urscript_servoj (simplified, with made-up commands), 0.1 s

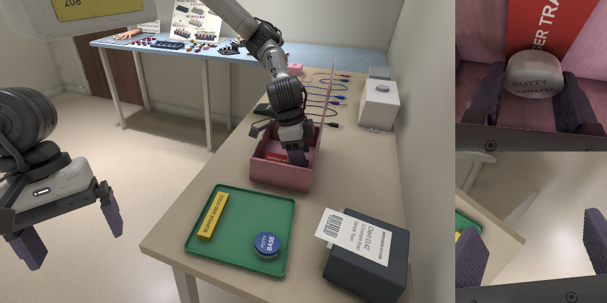R joints 33 61 -56 126 41 -83 87, 423 -301 160, 34 -6 -94, -46 -88 -11, 94. L joints 37 36 -63 97 30 -80 73, 516 211 50, 32 11 -94, -32 95 0, 48. Torso joints 441. Base. Camera 731 -339 464, -53 62 -58, 77 64 -2
right: servoj([0.5774, 1.0642, -0.9719, 2.2051, 0.7174, -1.4400, 1.5204])
right: rq_move(0)
left: servoj([0.6520, 0.6348, -1.1038, 1.6983, 0.5289, -1.3987, 1.2774])
left: rq_move(123)
set_torso([0.441])
set_base([0.000, 0.000, 0.0000])

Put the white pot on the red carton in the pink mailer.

left: servoj([0.6418, 0.6302, -1.1070, 1.6856, 0.5104, -1.3785, 1.2805])
left: rq_move(94)
set_base([0.000, 0.000, 0.0001])
